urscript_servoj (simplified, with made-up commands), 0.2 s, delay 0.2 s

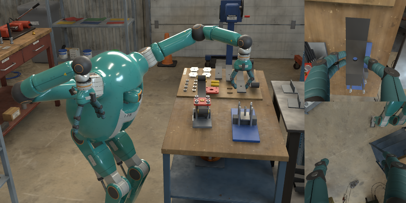R joints 127 133 -71 122 119 -113 -67, 269 -459 232, 0 0 -100, 0 100 0, 126, tips 0 -75 146, 12 74 147, -12 74 147. L joints 137 73 -110 70 -64 88 43, 596 358 157, -2 0 -100, 92 40 -2, 39, tips 0 28 145, 12 -28 147, -12 -28 147. Torso joints 382. Base. Camera 1183 -1379 886, -50 76 -41, 84 54 -4
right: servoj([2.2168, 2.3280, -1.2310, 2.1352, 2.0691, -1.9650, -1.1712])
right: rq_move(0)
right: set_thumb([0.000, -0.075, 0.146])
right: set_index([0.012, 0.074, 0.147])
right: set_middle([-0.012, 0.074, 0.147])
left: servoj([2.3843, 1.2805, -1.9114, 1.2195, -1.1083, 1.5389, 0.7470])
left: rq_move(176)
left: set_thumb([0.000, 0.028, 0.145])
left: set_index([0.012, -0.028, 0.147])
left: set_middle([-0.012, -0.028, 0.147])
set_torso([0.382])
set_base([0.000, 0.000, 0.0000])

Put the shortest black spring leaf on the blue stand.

right: servoj([2.2171, 2.3293, -1.2318, 2.1354, 2.0695, -1.9644, -1.1722])
left: servoj([2.3433, 1.0023, -1.8545, 0.9442, -1.0696, 1.5822, 0.7685])
left: rq_move(206)
left: set_thumb([0.000, 0.006, 0.137])
left: set_index([0.012, -0.010, 0.142])
left: set_middle([-0.012, -0.010, 0.142])
